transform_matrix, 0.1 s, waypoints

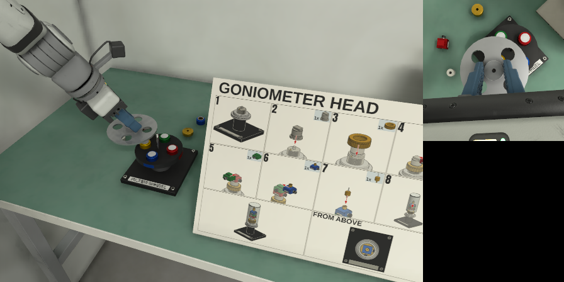R 534 -86 132, 40 -32 -86, -62 -78 0, 29. Base. Camera 54 -404 527, 75 21 -63, 27 -96 0
matrix: 0.673 -0.620 0.404 0.534 -0.529 -0.785 -0.323 -0.086 0.517 0.004 -0.856 0.132; gripper: 0.029
base: 0.000 0.000 0.000

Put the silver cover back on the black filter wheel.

matrix: 0.636 -0.671 0.382 0.541 -0.570 -0.742 -0.353 -0.104 0.520 0.007 -0.854 0.136; gripper: 0.000
